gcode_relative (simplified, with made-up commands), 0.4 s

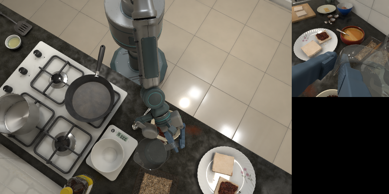R 818 0 209, 76 24 -61, 10 -96 -26, 9. Camera 824 -131 1068, -26 7 -96, 23 97 0

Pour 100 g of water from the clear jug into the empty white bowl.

G91 G1 X5.8 Y-49.3 Z0.6 A10.6 B0.6 C-8.4 S0.4
